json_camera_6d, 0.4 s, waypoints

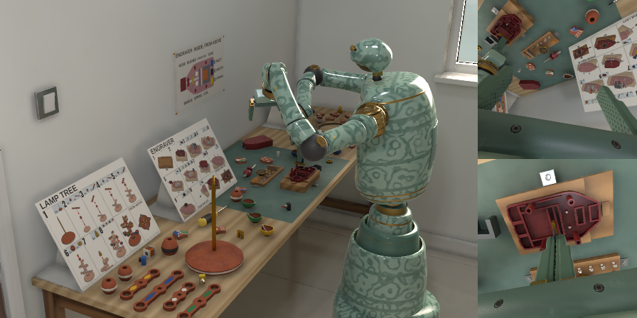R 256 -2 2593, -1 92 38, -46 34 -82, 0. L 102 -158 2266, -9 62 78, -98 7 -17, 110. Base. Camera 1079, 1 -93 -38
{"right": {"position": [0.256, -0.002, 2.593], "rotation": [0.890, 0.180, -0.419, -0.456, 0.335, -0.825], "gripper": 0.000}, "left": {"position": [0.102, -0.158, 2.266], "rotation": [0.166, 0.777, -0.607, -0.982, 0.074, -0.173], "gripper": 0.110}, "base": [0.000, 0.000, 0.000]}

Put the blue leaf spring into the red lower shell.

{"right": {"position": [0.261, 0.007, 2.589], "rotation": [0.890, 0.177, -0.419, -0.455, 0.332, -0.826], "gripper": 0.000}, "left": {"position": [0.102, -0.158, 2.266], "rotation": [0.166, 0.777, -0.607, -0.982, 0.074, -0.173], "gripper": 0.110}, "base": [0.000, 0.000, 0.000]}
